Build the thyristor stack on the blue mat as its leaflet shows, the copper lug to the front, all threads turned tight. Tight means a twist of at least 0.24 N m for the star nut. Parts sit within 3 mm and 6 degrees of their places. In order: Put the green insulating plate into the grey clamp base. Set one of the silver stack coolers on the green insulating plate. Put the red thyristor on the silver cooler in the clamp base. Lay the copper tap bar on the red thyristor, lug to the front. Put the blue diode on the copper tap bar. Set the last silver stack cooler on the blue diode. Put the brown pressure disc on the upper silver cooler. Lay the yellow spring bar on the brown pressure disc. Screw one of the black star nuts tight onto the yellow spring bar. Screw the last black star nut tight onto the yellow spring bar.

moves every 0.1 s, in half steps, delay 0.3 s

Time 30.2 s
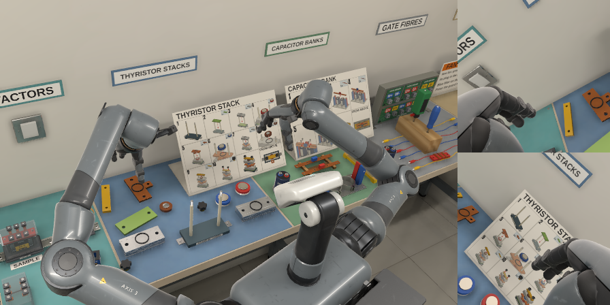C538 R548702526501600500434500575096t517487622i529606624m506607625r482607621e633709488 L444702481500600499566499425096t517513622i529394623m506393625r482393621e435679381

hold
B502500495
B508500481
R500500502 L500500502 B515499462
R501502506 B521499446
R504504507 L502504510 B525499437
L504502507 B527498436
R502500500 B526498438
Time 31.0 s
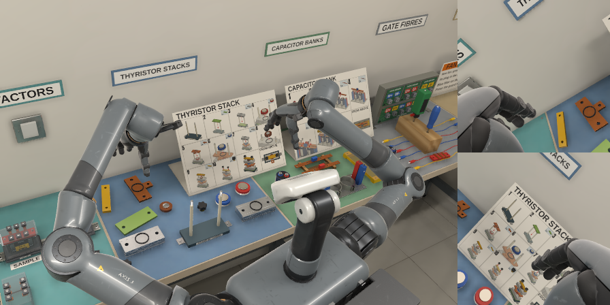C538 R558702530501600500441500581096t517487622i529606624m506607625r482607621e640709484 L451702496500600500558500419096t517513622i529394623m506393625r482393621e432679397

B522499448
B515499464
L499496494 B508500480
R497496495 L496496493
R495496495 L496496493
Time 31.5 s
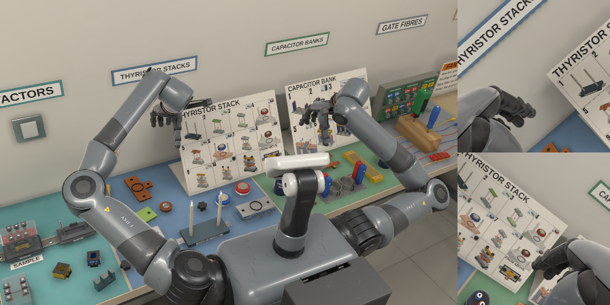C538 R582703538500600499459501591096t517487622i529606623m506607625r482607621e652709475 L470703527500600499540499408096t517513622i529394623m506393625r482393621e431679433

hold
hold
L500502502
hold
hold
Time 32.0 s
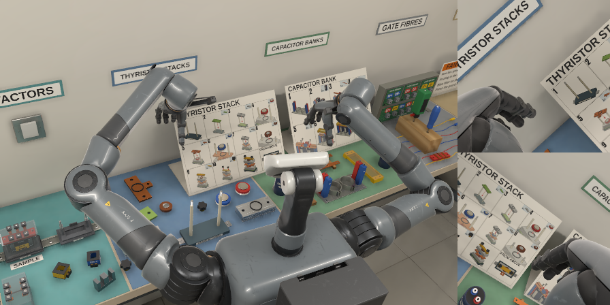C538 R583702537501600500460500592096t517487622i529606624m506607625r482607621e653708474 L471702527500600499539499408096t517513622i529394623m506393625r482393621e431679435

hold
hold
hold
hold
Lr501508501
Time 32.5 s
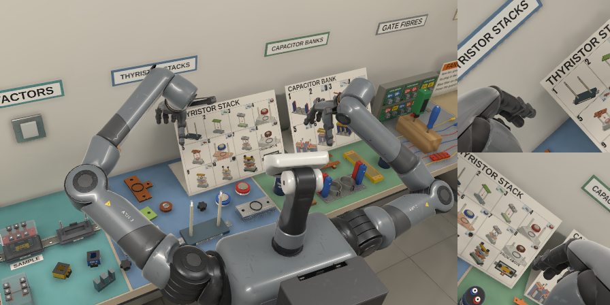C538 R583702537501600500460500592096t517487622i529606624m506607625r482607621e653708474 L471702527500600499539499408096t517513622i529394623m506393625r482393621e431679435

Lr503537497
Lr505562472
Lr504553453
Lr501526453
hold
Lr500500491
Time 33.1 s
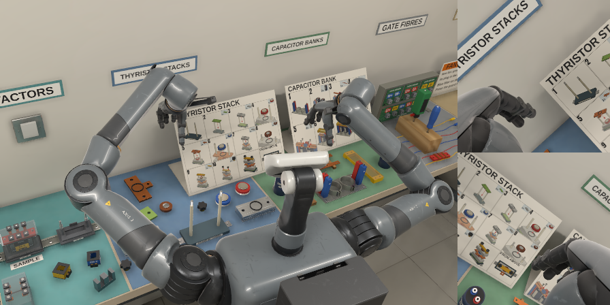C538 R583702537500600500460500592096t517487622i529606623m506607625r482607621e653708474 L471702527500600499539499408096t517513622i529394623m506393625r487447605e431679435

Lr500499497
L495508497500498500500t500495502i499505501m500506500
L490526490500496500500t500489502i499511501m500511500
L478548482500492500500t500489502i499511501m500512500
L468570476500490500500t500489500i499512500m500512500
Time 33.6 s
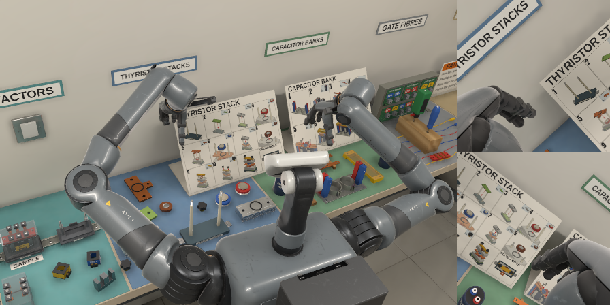C538 R583702537500600500460500592096t517487622i529606624m506607625r482607621e653708474 L471702527500600499539499408096t517513622i529394624m506393625r487460568e431679434

L461584472500488500500t500491500i500504500m500505500
L458592468500486500500t500498500i500504500m500505500
L458592468500484500500t499500500i500500499m500501500
L458592468500484500500t500495500i500503500m500503500r500500499
L460592468500486500500t500499500i500501500
